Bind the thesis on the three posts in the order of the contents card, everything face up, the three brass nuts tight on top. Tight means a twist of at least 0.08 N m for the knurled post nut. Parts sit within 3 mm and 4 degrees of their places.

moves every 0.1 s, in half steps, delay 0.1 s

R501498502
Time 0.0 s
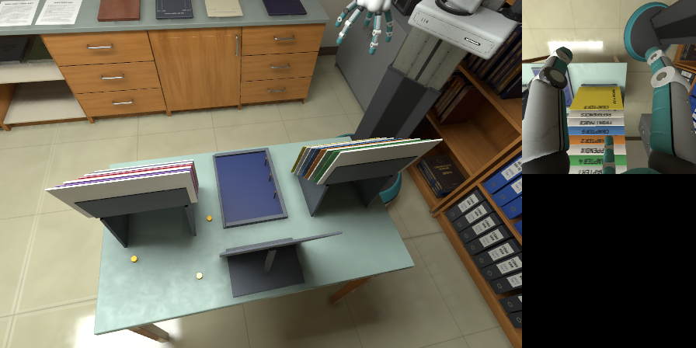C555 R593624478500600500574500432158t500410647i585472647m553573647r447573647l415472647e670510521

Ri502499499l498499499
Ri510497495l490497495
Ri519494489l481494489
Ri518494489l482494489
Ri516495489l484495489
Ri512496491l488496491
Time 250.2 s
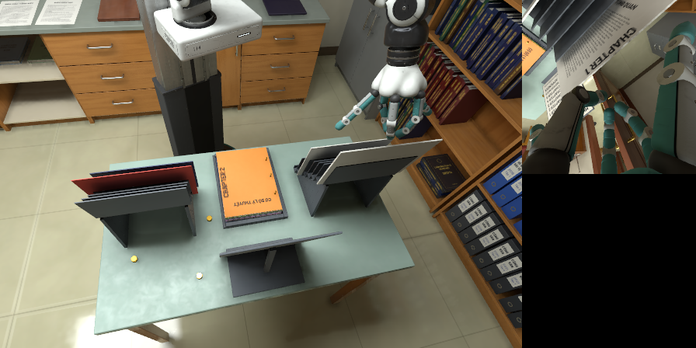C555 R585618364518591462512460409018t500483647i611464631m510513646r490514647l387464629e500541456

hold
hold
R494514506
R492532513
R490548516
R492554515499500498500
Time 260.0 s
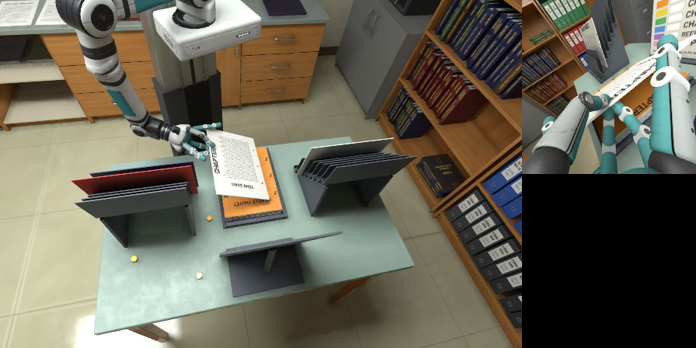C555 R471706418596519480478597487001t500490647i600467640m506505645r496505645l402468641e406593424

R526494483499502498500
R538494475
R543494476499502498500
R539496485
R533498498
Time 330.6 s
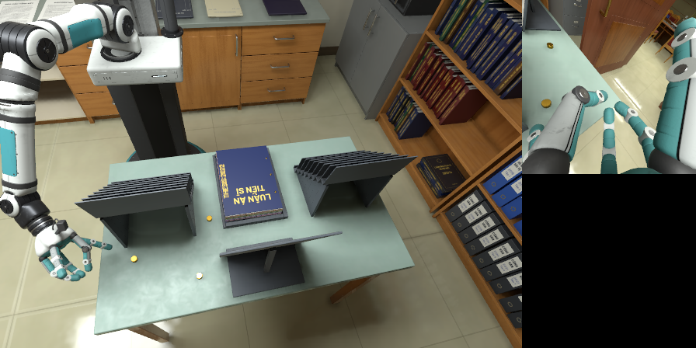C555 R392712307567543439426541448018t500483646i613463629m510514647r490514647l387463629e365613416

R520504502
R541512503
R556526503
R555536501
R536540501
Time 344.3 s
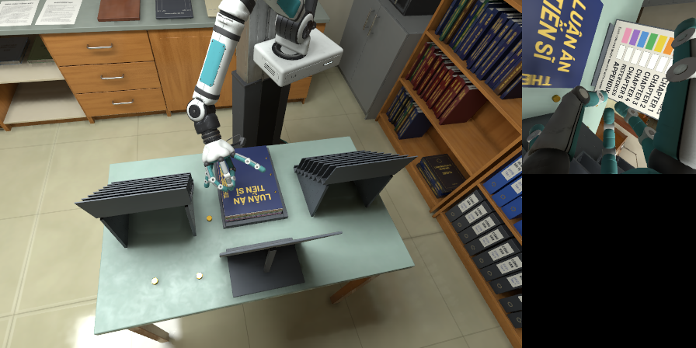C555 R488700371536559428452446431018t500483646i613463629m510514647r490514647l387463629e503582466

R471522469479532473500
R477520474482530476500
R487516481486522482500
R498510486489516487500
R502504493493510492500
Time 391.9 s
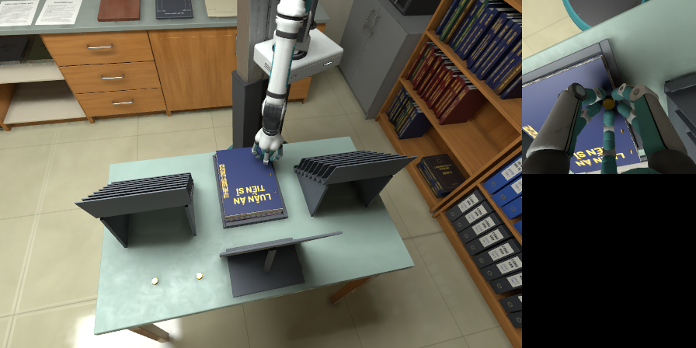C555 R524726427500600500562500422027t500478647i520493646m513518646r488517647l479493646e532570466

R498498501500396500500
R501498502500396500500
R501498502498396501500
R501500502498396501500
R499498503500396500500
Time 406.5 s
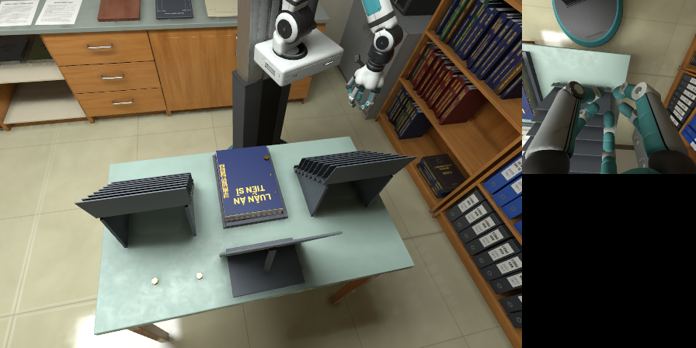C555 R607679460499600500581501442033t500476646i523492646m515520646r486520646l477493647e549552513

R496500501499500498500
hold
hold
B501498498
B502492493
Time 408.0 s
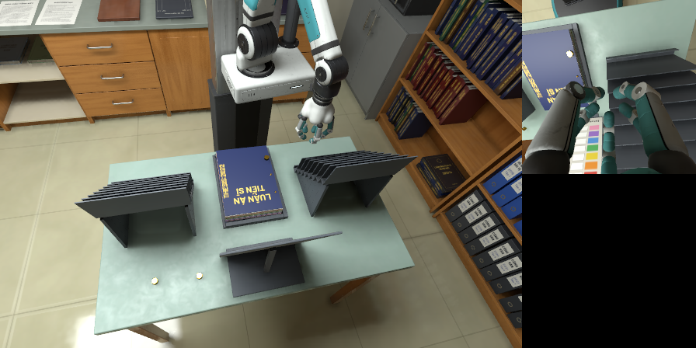C555 R552679412500600500564500423033t500476646i523492646m515520646r486520646l477493647e512552481

B516434446
B515436448
B515440451
B514445455
B512451460
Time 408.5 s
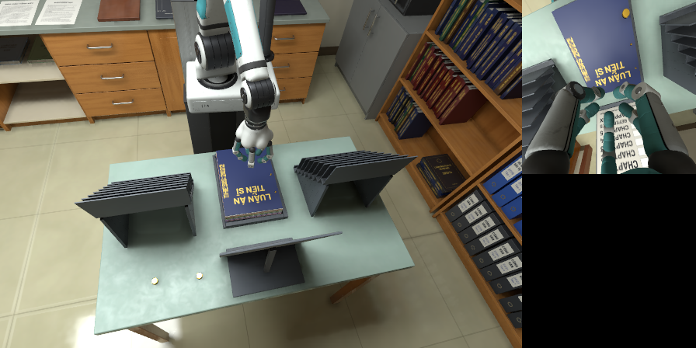C555 R499679385500600500546500411033t500476646i523492646m515520646r486520646l477493647e471552459

B511458466
B509466473
B507475480
B504485487
B502494494
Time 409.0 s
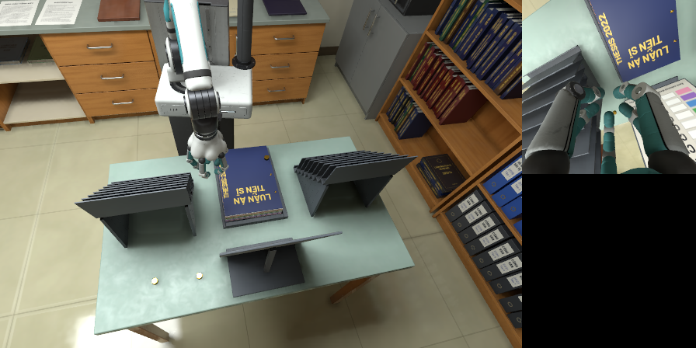C555 R474679377500600500538500407033t500476646i523492646m515520646r486520646l477493647e454552453

hold
hold
hold
hold
hold
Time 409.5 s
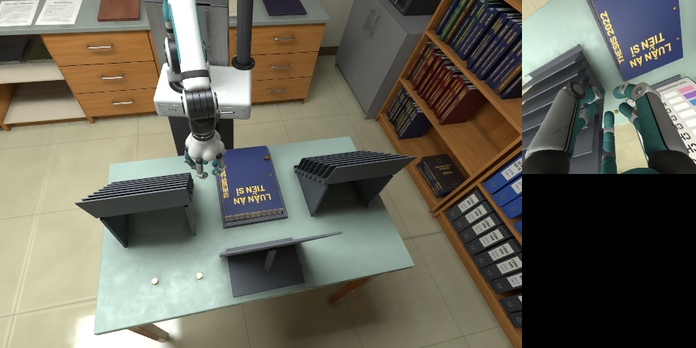C555 R474679376500600500537500407033t500476646i523492646m515520646r486520646l477493647e452552453

R507494483
R517486463500502500500
R531482439
R542480423500502500500
R543482412500498500500
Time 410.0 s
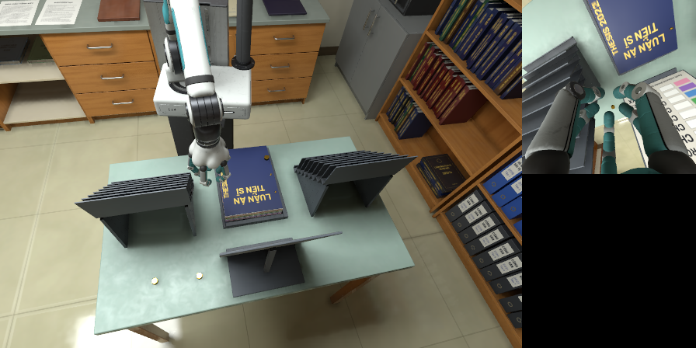C555 R480676364499600500536500407033t500476646i523492646m515520646r486520646l477493647e456553443

R535486407499494498500
R518490400499490498500
R498494398499484498500
R479496402499480498500
R460496410497480499500
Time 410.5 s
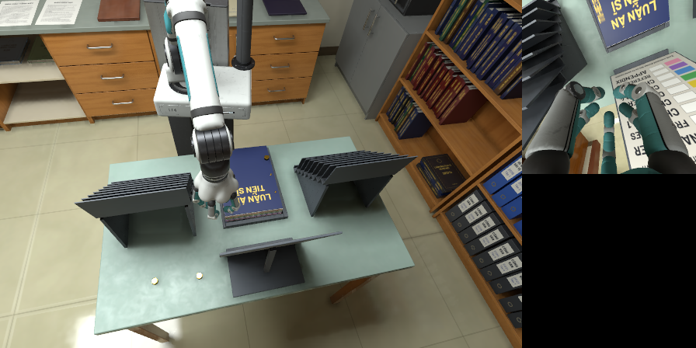C555 R483674337500600501547501412033t500476646i523492646m515520646r486520646l477493647e460561422

R444492430498482501500
R431492451498488501500
R436502470498504501500
R449518485498524501500
R470544487498542501500
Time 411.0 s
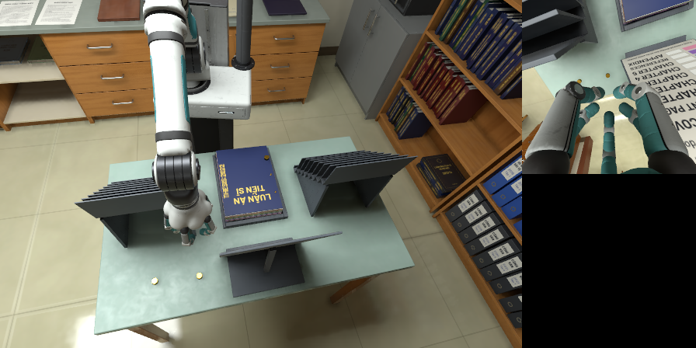C555 R468675324500600500548500412033t500476646i523492646m515520646r486520646l477493647e456565414

R488570483500552500500
R498590480501540502500
R500598479500520500500
R500600479500496500500
R498600480500480500500
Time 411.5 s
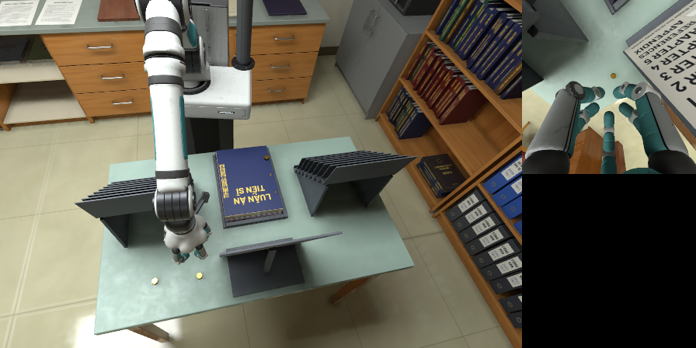C555 R467699318500600501524502403033t500476646i523492646m515520646r486520646l477493647e457576400

R502598480502470499500
R506592485504470499500
R507572489504476499500
R506548494503486501500
R503522497
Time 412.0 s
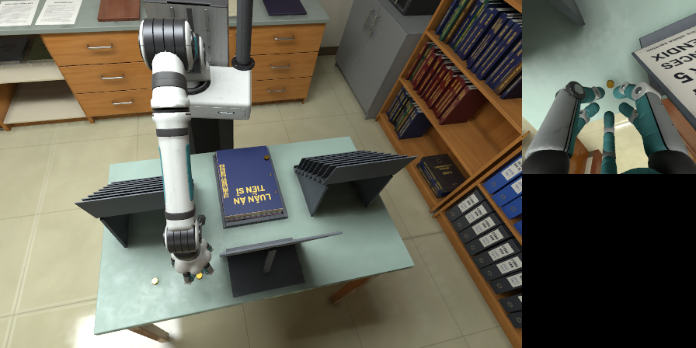C555 R469721314499600505545505411033t500476646i523492646m515520646r486520646l477493647e459590387

R500506500500498500500
hold
hold
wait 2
R497498503
hold
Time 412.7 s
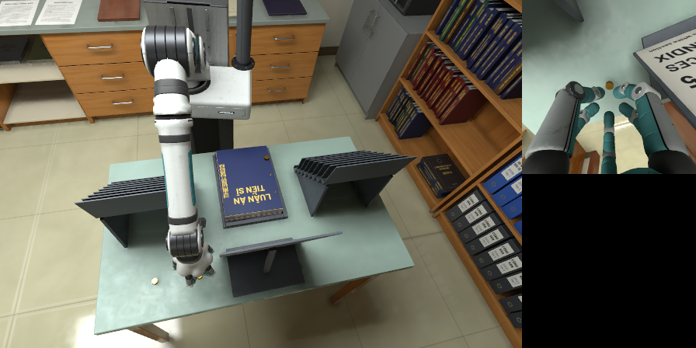C555 R469722314499600505545505411033t500476646i523492646m515520646r486520646l477493647e460591387

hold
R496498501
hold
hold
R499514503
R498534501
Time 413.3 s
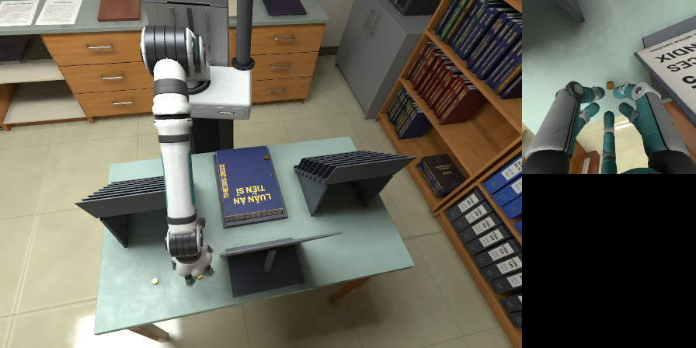C555 R468722314499600505545505411033t500476646i523492646m515520646r486520646l477493647e459592386

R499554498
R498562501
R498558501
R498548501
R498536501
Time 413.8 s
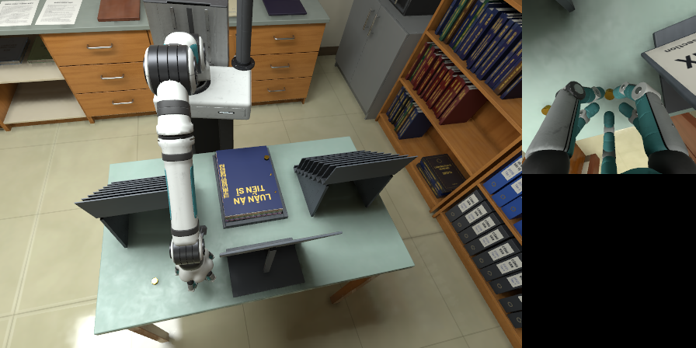C555 R468737314499600506545506411033t500476646i523492646m515520646r486520646l477493647e460602381

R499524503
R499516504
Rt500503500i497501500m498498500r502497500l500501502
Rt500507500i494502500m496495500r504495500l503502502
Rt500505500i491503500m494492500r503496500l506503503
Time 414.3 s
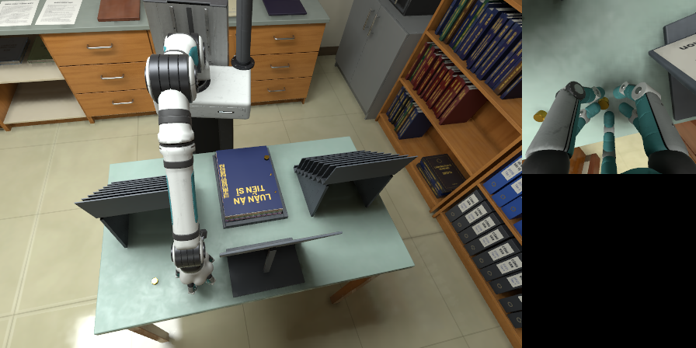C555 R468740313498600504545505411030t500477647i522493646m514519647r487519647l480492644e460603380

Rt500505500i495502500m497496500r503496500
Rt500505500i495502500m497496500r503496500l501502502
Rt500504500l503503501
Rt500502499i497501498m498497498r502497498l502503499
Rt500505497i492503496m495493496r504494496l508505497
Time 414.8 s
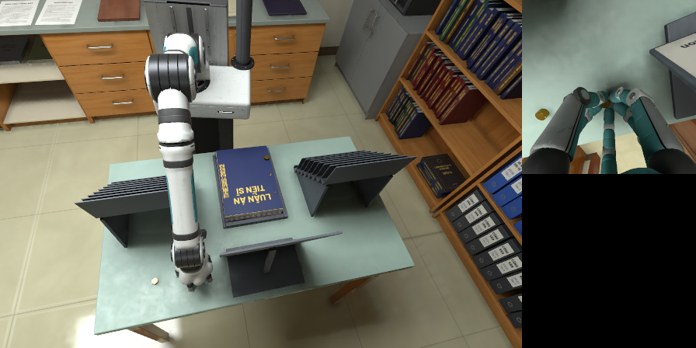C555 R467739313498600504545505411015t500485647i515495647m510513647r491513647l483492646e460603380

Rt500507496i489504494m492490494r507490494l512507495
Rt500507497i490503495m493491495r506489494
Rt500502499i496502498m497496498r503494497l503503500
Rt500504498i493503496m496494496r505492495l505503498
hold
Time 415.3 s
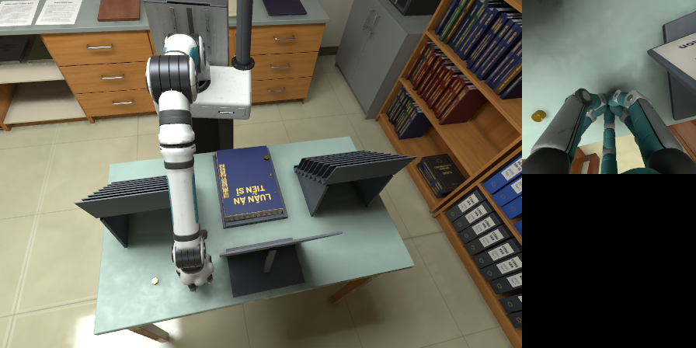C555 R468740313498600504545505411007t500489645i509497644m505508645r493511645l490496643e460603380

R499504509i494502497m497495497r505492496l504503499
R499492509t500503498i495502497r504493496l503502499
R501474508m498496497
R499454504t500502499i496502498r504494497l502501500
R497440503t500501499i498501498m499498498r503496497l500501500
R496434501t500496500i504499500m503503500r499502499l495499501
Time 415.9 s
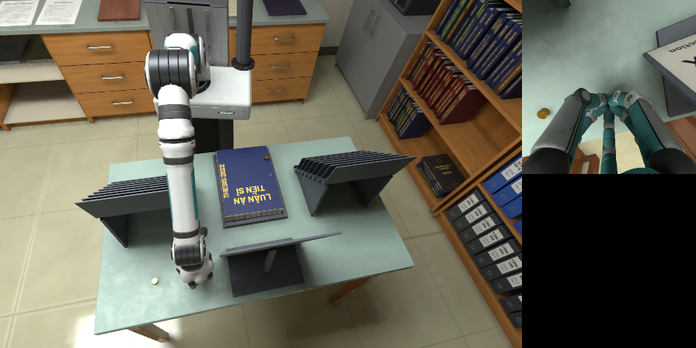C555 R469735314499600505545505411007t500488645i509497644m505508644r492510646l490496643e460600382

R499440503t500490502i511497502m507509502r495508501l489497503
R498452501t500489502i513496503m508511503r493510502l488497503
R499470503i510497502m507509502l491497502
R499486503t500496500
hold
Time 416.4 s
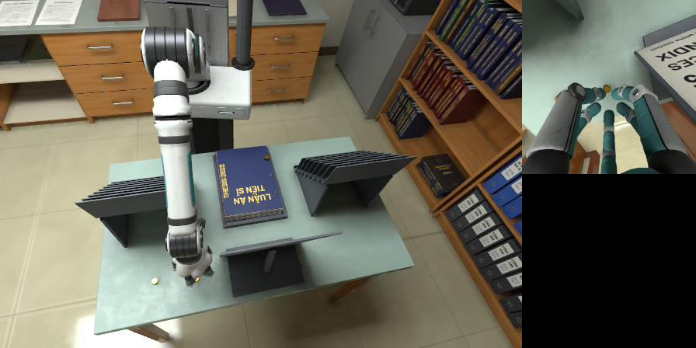C555 R468721314499600505545505411031t500477647i522493647m513519647r486519647l478493647e459591387

R498498501
hold
R496510499499502498500
R493528498
R489548493499500496500
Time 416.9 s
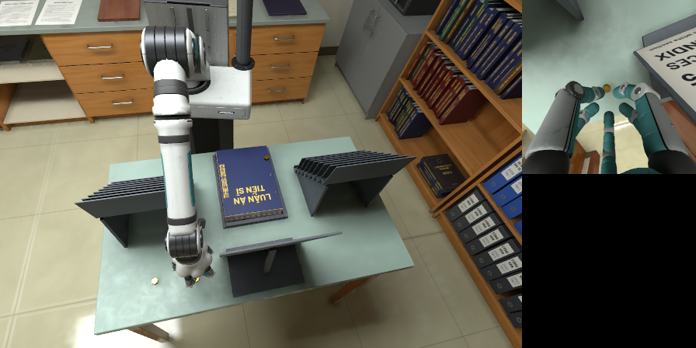C555 R468722313499600505545505411033t500476646i523492647m515520647r485520647l477492647e459592386

R489564491498500494500
R489564493
R492552496497500497500
R496538499
R498526501
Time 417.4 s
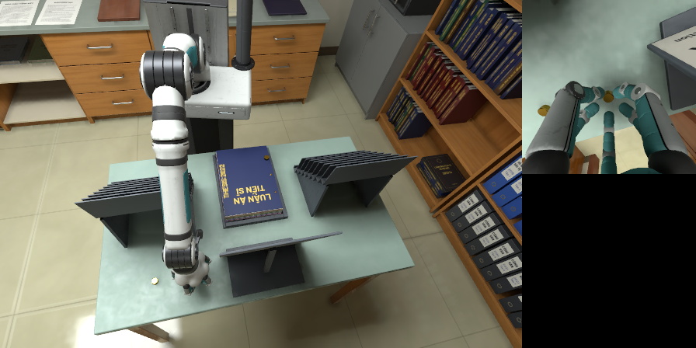C555 R466738311503600504545502411033t500476646i523492647m515520647r485520647l477492647e458603380

R498516501500500500500
R498506501
hold
hold
hold
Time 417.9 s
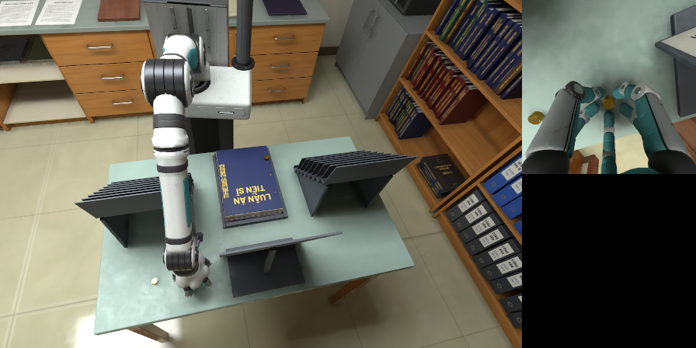C555 R466741311503600504545502411033t500476646i523492647m515520647r486520647l477492647e458605379

R499498503t500501500i498501500m499499500r501498500l502501500
Rt500505500i495502500m497496500r503496500l505502500
Rt500508500i495502500m495493500r503496500
Rt500505500i495502500m497496500r503496500l505502500
Rt500505500i494502500m497495500r503496500l505502500
Rm498497500r503496500l505501500
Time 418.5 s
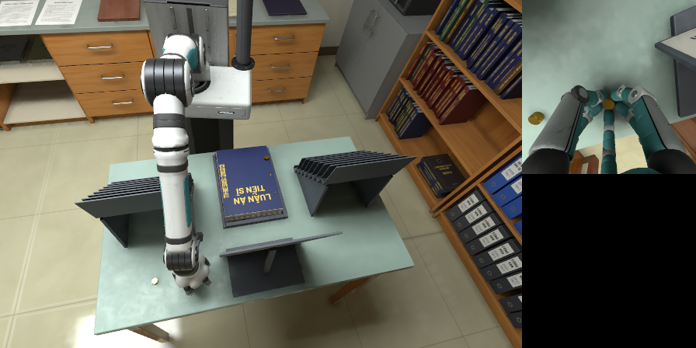C555 R466741311503600504545502411020t500483647i517495647m511515647r489515647l483495647e458605379

Rt500503498i495502497m497495497r503496497l505501497
Rt500506497i492503495m494492495r505493495l508503495
Rt500508496i489504493m492490493r507490493l511504493
Rt500508496m493491494r506491494
Ri490503494l510503494
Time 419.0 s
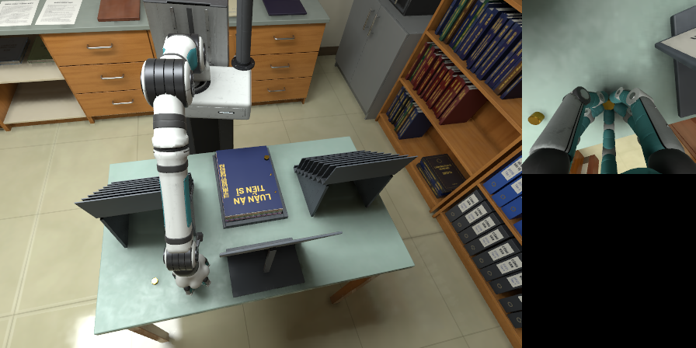C555 R466742311503600504545502411015t500485646i514496646m509512646r491513646l485496646e458605379

hold
hold
R498476501500498500500
R496452501498494501500
R496424501496478501500
